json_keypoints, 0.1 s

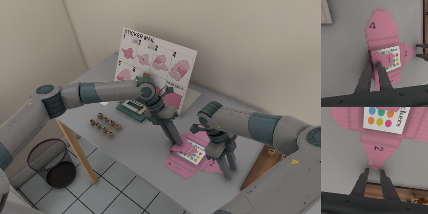R 551 -345 17, -10 -32 -94, 95 -31 0, 34. L 622 -124 24, -14 -44 -89, -28 -85 46, 18. Camera 34 -343 845, 65 30 -70, 33 -94 -10
{"right": {"points": [562.9, -307.3, 130.6, 525.3, -337.1, 17.4, 576.5, -353.7, 17.5]}, "left": {"points": [638.2, -71.9, 130.6, 616.3, -140.5, 32.8, 626.8, -108.2, 15.2]}}

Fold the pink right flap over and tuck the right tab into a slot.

{"right": {"points": [551.7, -341.6, 134.2, 522.9, -345.1, 14.7, 574.0, -361.8, 15.0]}, "left": {"points": [637.8, -72.7, 128.0, 616.0, -140.5, 29.6, 626.4, -108.4, 12.5]}}
